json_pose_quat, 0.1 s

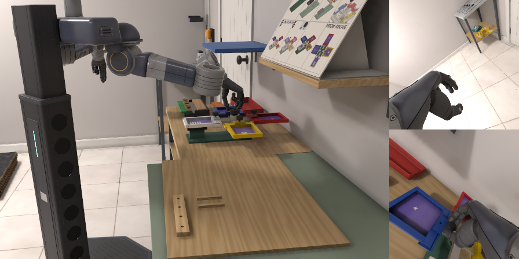R 533 -335 111, 0 1 -100, 79 -61 -1, 18, tips 16 29 124, 24 62 126, 5 61 126, -10 43 56, -22 42 51. L 467 493 154, -1 0 -100, -58 -82 1, 34, tips 15 -22 124, 24 -71 125, 6 -71 125, -10 -41 66, -21 -39 60. Base. Camera -732 -1259 517, 71 64 -31, 67 -75 -2
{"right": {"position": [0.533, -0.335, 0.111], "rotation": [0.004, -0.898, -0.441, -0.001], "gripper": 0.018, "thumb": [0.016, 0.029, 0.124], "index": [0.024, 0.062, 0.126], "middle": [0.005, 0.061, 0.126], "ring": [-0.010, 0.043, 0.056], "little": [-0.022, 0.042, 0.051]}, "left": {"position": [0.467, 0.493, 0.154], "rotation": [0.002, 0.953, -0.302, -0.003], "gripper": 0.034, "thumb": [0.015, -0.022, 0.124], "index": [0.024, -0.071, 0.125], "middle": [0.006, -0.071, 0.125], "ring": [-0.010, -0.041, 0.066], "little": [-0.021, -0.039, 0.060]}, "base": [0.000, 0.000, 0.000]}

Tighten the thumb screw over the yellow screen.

{"right": {"position": [0.533, -0.335, 0.110], "rotation": [-0.001, -0.946, -0.324, 0.003], "gripper": 0.004, "thumb": [0.016, 0.032, 0.124], "index": [0.024, 0.060, 0.126], "middle": [0.005, 0.060, 0.126], "ring": [-0.011, 0.043, 0.056]}, "left": {"rotation": [0.003, 0.953, -0.302, -0.003]}}
